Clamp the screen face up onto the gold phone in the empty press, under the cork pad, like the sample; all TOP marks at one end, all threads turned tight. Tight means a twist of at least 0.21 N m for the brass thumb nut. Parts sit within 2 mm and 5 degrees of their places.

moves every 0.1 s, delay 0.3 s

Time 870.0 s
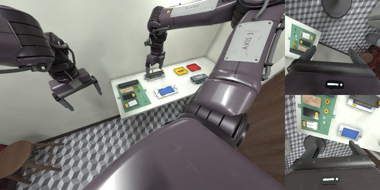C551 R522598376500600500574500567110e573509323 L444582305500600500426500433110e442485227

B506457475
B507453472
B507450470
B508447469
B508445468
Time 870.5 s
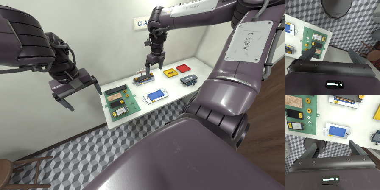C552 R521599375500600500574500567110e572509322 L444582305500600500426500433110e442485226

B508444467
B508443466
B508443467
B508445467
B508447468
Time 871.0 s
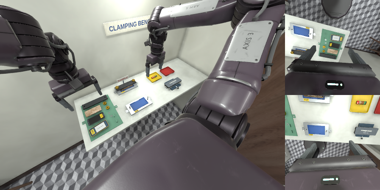C552 R521599375500600500574500567110e572508322 L443582305500600500426500433110e442485225

B508449470
B507453473
B506457475
B506462477
B505467480
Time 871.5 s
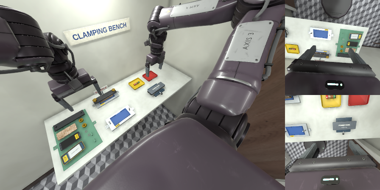C552 R521599375500600500574500567110e572508321 L443582304500600500426500433110e441485225

B504473484
B504479488
B503485491
B501492495
hold
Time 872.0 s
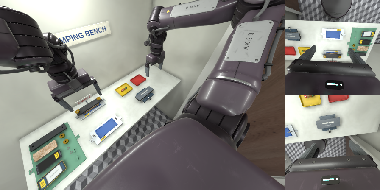C552 R521599374500600500574500567110e571508321 L443582304500600500426500433110e440485224

hold
hold
hold
hold
hold
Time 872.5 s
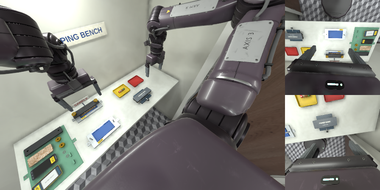C552 R521598375500600500574500567110e572508322 L443582305500600500426500433110e441485226

hold
hold
hold
R500499498 L495505492500499500461
L489512486500497500500
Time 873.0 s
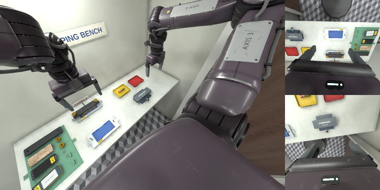C552 R521599375500600500574500567110e572508322 L443582305500600500426500433110e441485225

L480521477501492500500
L472528469501485500500
L468533463500477500500e459511489
L466535460500470500500e446520487
L466536460500468500500e441528484
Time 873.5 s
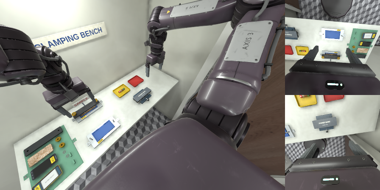C552 R521599375500600500574500567110e571508322 L435591296500600500435500424079e434485221

L466535461500468500500e441536480
L466535461500468500500e443544476
L466536460500468500500e448550471
L466536460500469500500e455554466
L466536460499468500500e463557462
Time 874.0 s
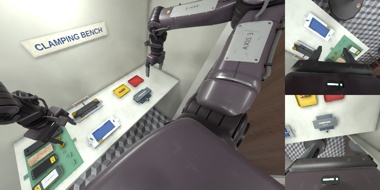C552 R521599375500600500574500567110e572509322 L417611275501600500489501401071e403502210

L466536460499468501500e473557460
L465536460500468501500e485546460
L466535461500468500500e492539458
L467535462500470500500e497535463
L469536465500477501500e501532468
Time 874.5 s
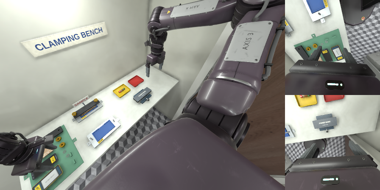C552 R522599375500600500574500567110e573509322 L398631254500600500548500412071e386530188

L473534470500485501500e503529473
L483528480500492500500
L492520490
L497511497
hold
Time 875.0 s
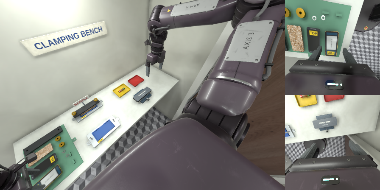C552 R522597375500600500574500567110e572508323 L383648237501600500577499436071e386546172

hold
hold
L501499499
hold
L501499499
hold
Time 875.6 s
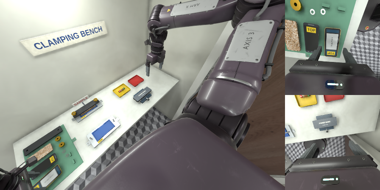C552 R522597375500600500574500567110e572508322 L382651236500600500577500436071e386546172

L501499499
hold
L501499499
hold
L500502500
L500508501e498507505
L500515502e497512506
L499519502e497509509
L500518501
L500512501501499501500
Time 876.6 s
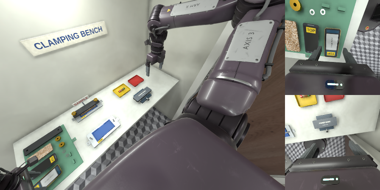C552 R521597375500600500574500567110e572508322 L382654237501600500577499436071e386549173

L501507499
L500503499
hold
hold
L501500499500501500483
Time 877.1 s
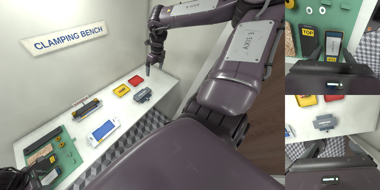C552 R522598375500600500574500567110e572508322 L382661238500600500578500437071e385551175

hold
L501499499500500500500
hold
hold
hold
